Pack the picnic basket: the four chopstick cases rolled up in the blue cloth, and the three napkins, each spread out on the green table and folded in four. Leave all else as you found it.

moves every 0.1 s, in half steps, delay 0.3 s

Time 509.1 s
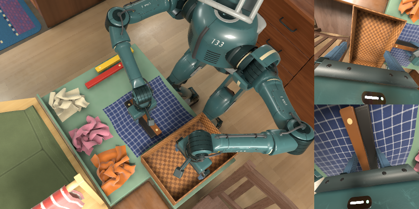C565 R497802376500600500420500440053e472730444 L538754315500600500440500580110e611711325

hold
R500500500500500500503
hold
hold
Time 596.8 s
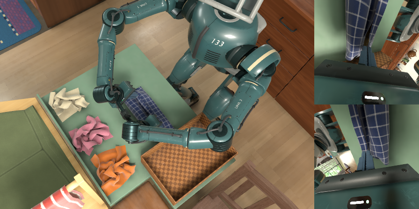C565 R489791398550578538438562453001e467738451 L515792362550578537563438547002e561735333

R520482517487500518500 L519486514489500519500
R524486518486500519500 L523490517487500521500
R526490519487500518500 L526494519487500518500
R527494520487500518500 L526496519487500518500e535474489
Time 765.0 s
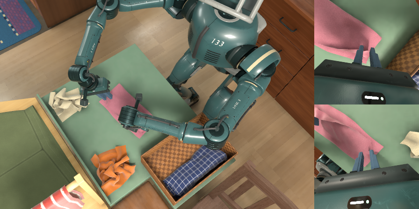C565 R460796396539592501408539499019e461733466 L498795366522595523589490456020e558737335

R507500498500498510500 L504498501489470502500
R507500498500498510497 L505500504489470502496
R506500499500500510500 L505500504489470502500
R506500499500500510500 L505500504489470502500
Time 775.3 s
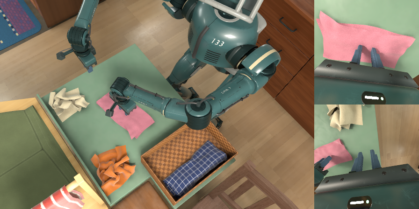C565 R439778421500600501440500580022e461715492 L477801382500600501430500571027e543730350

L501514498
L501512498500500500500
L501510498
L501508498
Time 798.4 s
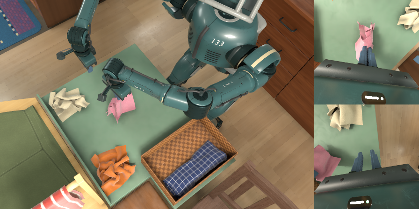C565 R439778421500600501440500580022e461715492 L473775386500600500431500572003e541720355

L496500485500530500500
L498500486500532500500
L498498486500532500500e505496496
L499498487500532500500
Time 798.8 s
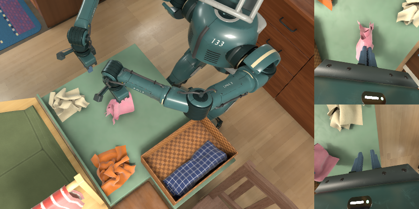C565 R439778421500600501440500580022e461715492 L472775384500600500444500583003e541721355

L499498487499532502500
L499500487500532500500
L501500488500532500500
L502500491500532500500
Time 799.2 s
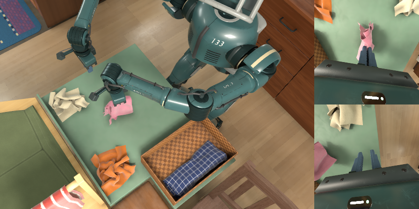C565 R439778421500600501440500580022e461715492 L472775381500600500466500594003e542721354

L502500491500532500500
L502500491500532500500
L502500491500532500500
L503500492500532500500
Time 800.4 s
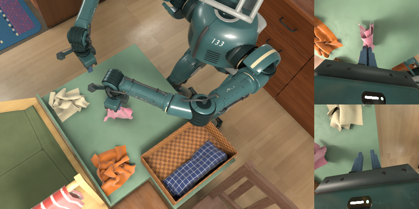C565 R439778421500600501440500580022e461715492 L473775375500600500538500592003e544723351

L504500495500532500500
L505504496500532500500
L508510499500532500500e505498494
L512516501500532500500
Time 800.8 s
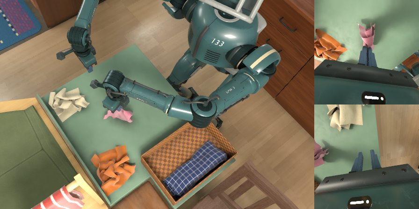C565 R439778421500600501440500580022e461715492 L474775374500600500559500580003e545724349

L515518506499528502500
L522520514496516505500
L527522520494506508500
L531520522493502510500
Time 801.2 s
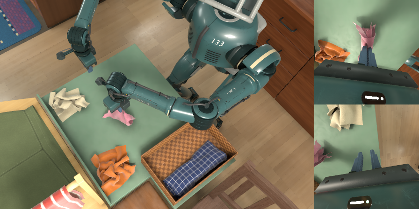C565 R439778421500600501440500580022e461715492 L476777374500600500577500564003e546725348

L531518522493500512500
L530516520492498514500
L530518520491500513500
L529520521491500513500
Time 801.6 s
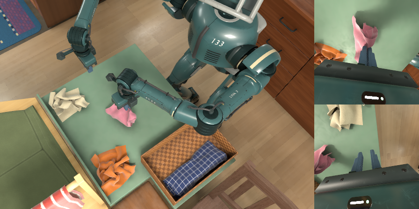C565 R439778421500600501440500580022e461715492 L482782378494600495580508559003e549726343

L527524520489500515500e509490494
L526524519489500515500e504492498
L526524519489500515500
L526526519489500515500
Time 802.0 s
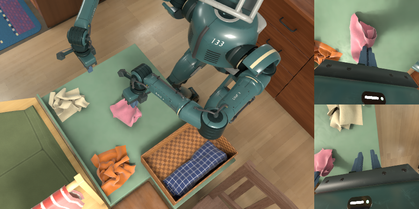C565 R439778421500600501440500580022e461715492 L488786382483598488578521559003e553725340

L526526519489500515500
L525524521489500515500
L526524519489500515500
L527524517489500515500
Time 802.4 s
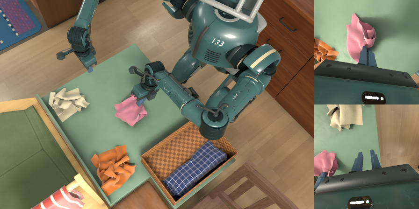C565 R439778421500600501440500580022e461715492 L494792386472594479575535557003e554724340

L526524519489500515500
L523524517488500513500
L519520514489500512500
L515514511494500508500
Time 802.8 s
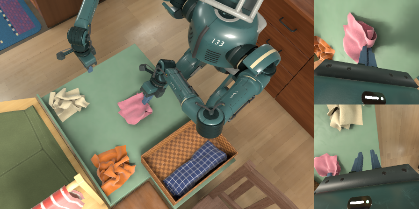C565 R439778421500600501440500580022e461715492 L498796390463589473571546554003e551726341

L508508506496500505500
hold
hold
L501500498500500500500
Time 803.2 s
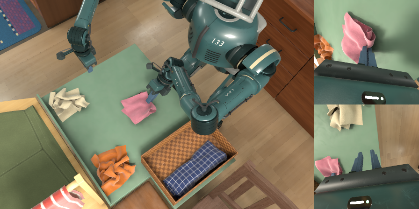C565 R439778421500600501440500580022e461715492 L503801393455583466566556550003e547728345

hold
L500500500500500500506
L500498500
L502498501500500500508
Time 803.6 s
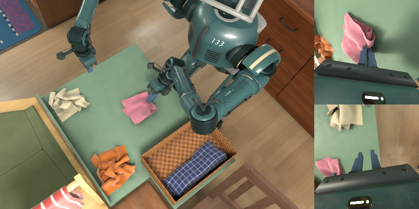C565 R439778421500600501440500580022e461715492 L503801394454582466565557549003e547729345

L500496500
L503496502501500498503
L503494502
L502494501
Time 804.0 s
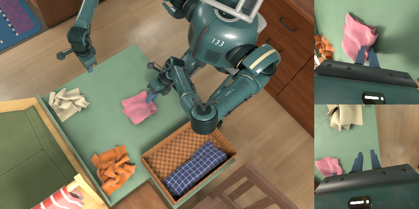C565 R439778421500600501440500580022e461715492 L503800393454582465565558549013e547728345

L500496500
L500498500
hold
hold
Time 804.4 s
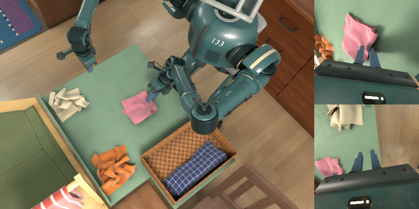C565 R439778421500600501440500580022e461715492 L503799394454582466565557550016e547728345

L502498501
L505494504502500497500e502490501
L508490509505500494500
L512486511507500490500
L515482511509500487500
L515480511513500482504
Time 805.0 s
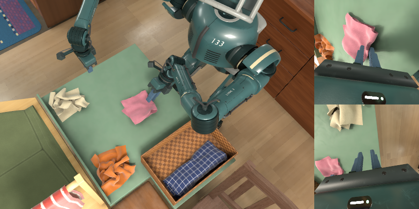C565 R439778421500600501440500580022e461715492 L504798394456583467566556550016e547727345

L510484507515500479500
L506488502518500476506
L506490499518500476500
L504492498518500476500
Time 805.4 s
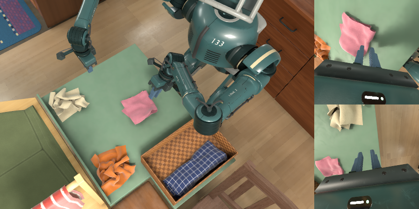C565 R439778421500600501440500580022e461715492 L507794397465590474572544554020e550725344

L505494496518500476500
L504496495518500476505
L505498494515500479500
L504500495513500482500
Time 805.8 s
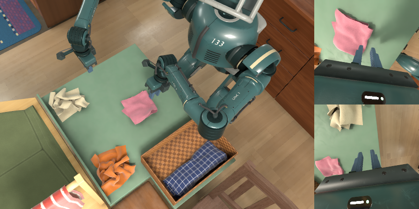C565 R439778421500600501440500580022e461715492 L508792397482598487578522559023e553726340

L502500497509500487500
L502500497506500492500
hold
L500500500501500498503
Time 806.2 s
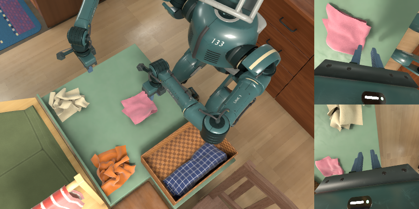C565 R440778421500600501440500580022e461715492 L509792396497600498580503560028e555729337

hold
hold
hold
hold
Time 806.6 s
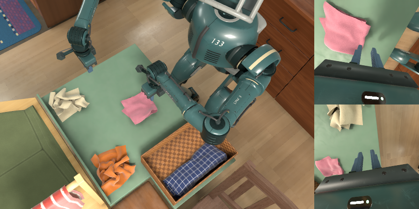C565 R439778421500600501440500580022e461715492 L509792395500600500580500560031e556730337

L497500498
L494500495500502500500
L487502491500504500500
L482504487500506500504
L479508485499508502500e498498503
L476512485499508502507
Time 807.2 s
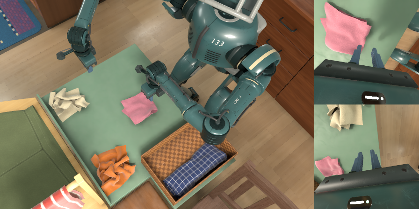C565 R439778421500600501440500580022e461715492 L509792395500600500580500560031e556730337

L478514486500510500500
L481518486500510500500
L485522489500508500500
L492522494500506500500
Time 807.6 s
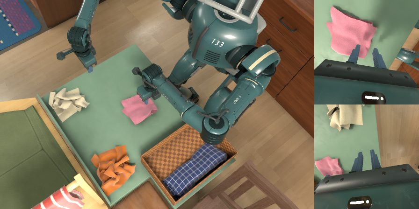C565 R440778421500600501440500580022e461715492 L504794392499600500583500555038e555730337

L497516498500506500500
L498510499500504500503
hold
hold
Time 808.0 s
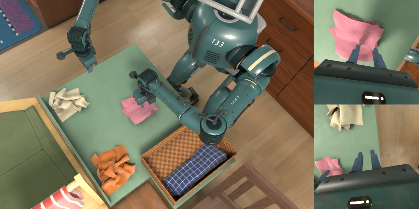C565 R439778421500600501440500580022e461715492 L501798390500600500587500550038e554733338

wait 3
L500504500
L500514500
L500520500
L500522500
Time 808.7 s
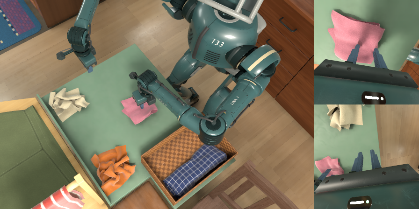C565 R439778421500600501440500580022e461715492 L501799389500600500588500548041e554734338

L500518500499500502497
L500518500500500500496
L500514500
L501512498
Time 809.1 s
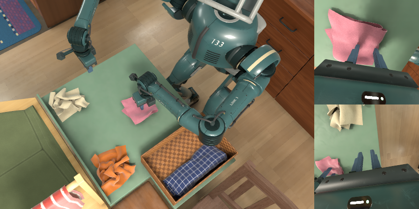C565 R440778421500600501440500580022e461715492 L501802389500600500588500548041e554736338

L501510498500500500503
hold
hold
hold
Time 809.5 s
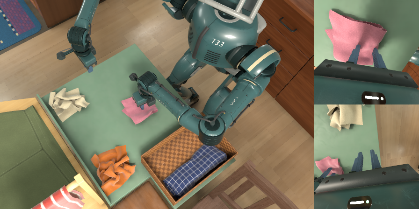C565 R440778421500600501440500580022e461715492 L501802389500600500588500548037e554736338

L501508498
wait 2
L500508500498500499497
hold
L501510498
L503510500500500500497
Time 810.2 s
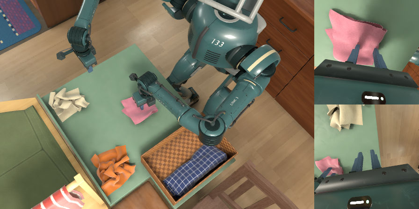C565 R440778421500600501440500580022e461715492 L501802389499600500587501548040e554736338

hold
hold
L501508498501500498497
hold
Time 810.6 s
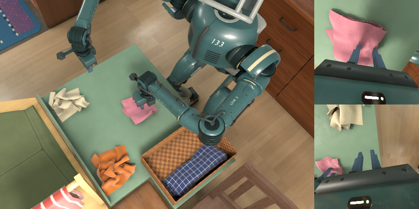C565 R440778421500600501440500580022e461715492 L501802389499600499587501549035e554736338

hold
L501510498
L501510498500500500497
hold
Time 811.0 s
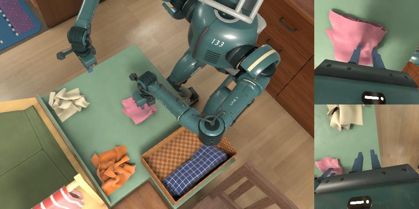C565 R440778421500600501440500580022e461715492 L501802389500600500587500549032e554736338

hold
hold
L501508498500500500496
hold
L501510498
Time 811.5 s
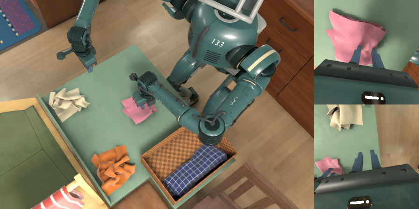C565 R440778421500600501440500580022e461715492 L501802389499600500587501549030e554736338

hold
L501510498500500497496
hold
hold
L501508498500500500500
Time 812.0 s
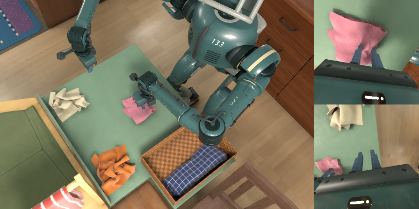C565 R440778421500600501440500580022e461715492 L501802389499600500587501549027e554736338

L501508498500500500496
hold
L503510500
hold
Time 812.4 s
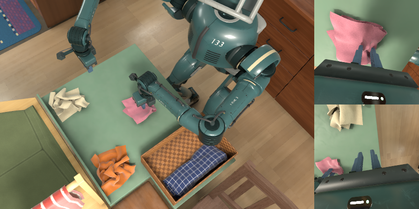C565 R440778421500600501440500580022e461715492 L501802389500600500587501549020e554736338

L501510498501500498496
hold
hold
hold
L503508500500500500496
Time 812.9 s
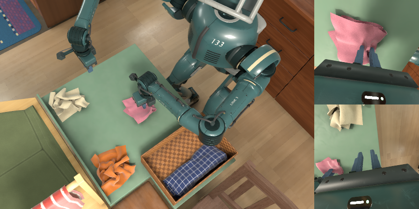C565 R440778421500600501440500580022e461715492 L501802389500600500587500549017e554736338

hold
L501510498
hold
L503510500498500499493
L502510501498500499493
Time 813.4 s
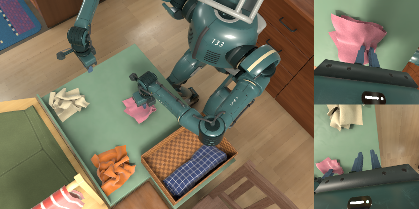C565 R440778421500600501440500580022e461715492 L501802389499600500587501549014e554736338

L500510500
hold
hold
hold
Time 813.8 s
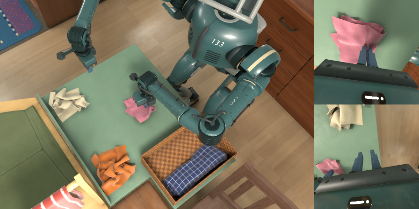C565 R440778421500600501440500580022e461715492 L501802389500600499587501549005e554736338

hold
L501508498
hold
hold
L501510498
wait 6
L501508498
hold
L500510500
hold
hold
hold
hold
L501508498
hold
L501510498
hold
hold
hold
